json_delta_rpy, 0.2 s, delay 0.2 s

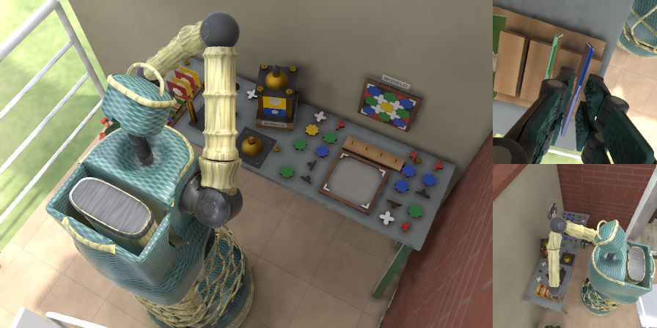R 403 289 64, 0 0 -100, -100 0 0, 14. Base. Camera -401 -694 1678, 40 29 -87, 49 -87 -6

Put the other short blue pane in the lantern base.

{"arm": {"position": {"x": -0.2, "y": 0.4, "z": -0.5}}}
